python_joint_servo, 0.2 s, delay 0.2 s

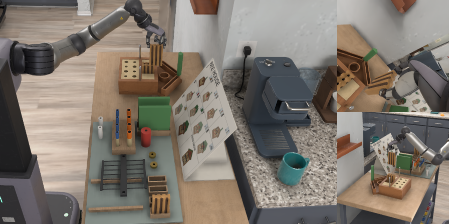R joints 68 10 -125 96 115 -91 -4, 365 -565 1078, -2 0 -100, 5 -100 0, 34, tips 13 8 105, 13 71 106, 5 38 53, -8 36 47. Torso joints 800. Base. Camera -1024 -564 1897, 76 -4 -65, 0 -100 6
arm.servo_j([1.182, 0.168, -2.173, 1.682, 1.999, -1.588, -0.069])
arm.gripper.move(0.034)
arm.move_thumb(0.013, 0.008, 0.105)
arm.move_index(0.013, 0.071, 0.106)
arm.move_middle(0.005, 0.038, 0.053)
arm.move_ring(-0.008, 0.036, 0.047)
torso.move(0.800)
base.move(0.000, 0.000, 0.000)

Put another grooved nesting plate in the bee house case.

arm.servo_j([1.231, 0.059, -2.191, 1.413, 1.883, -1.475, 0.245])
arm.gripper.move(0.018)
arm.move_thumb(0.015, 0.026, 0.103)
arm.move_index(0.015, 0.053, 0.103)
arm.move_ring(-0.008, 0.037, 0.046)
